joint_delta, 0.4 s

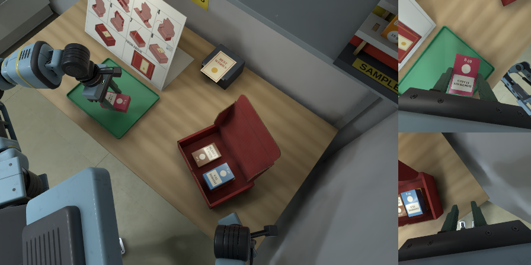R joints 144 18 -100 84 98 -80 59, 592 -52 131, 27 4 -96, 11 -99 -1, 30. L joints 119 105 -72 121 103 -86 -15, 364 489 94, 25 -16 -95, -53 -85 1, 54. Torso joints 338. Base. Camera 450 -45 1003, 15 34 -93, 94 -34 3

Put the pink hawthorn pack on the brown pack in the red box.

L476317544494394478834490 B500500500
